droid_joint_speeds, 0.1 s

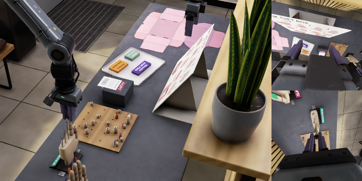R joints -18 103 -29 104 -41 1 14, 273 -571 220, 0 1 -100, -100 0 0, 15. L joints 44 -20 -25 66 10 -114 22, 575 -54 377, 0 0 -100, 0 -100 0, 94. Torso joints 630. Base. Camera 821 -1441 1163, -25 73 -63, 94 35 3

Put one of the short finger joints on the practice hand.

[-0.05, -0.10, 0.07, -0.06, -0.05, -0.04, -0.06, 1.00, 0.00, 0.00, 0.00, 0.00, 0.00, 0.00, 0.00, 0.00, 0.000, 0.000, 0.000, 0.00]
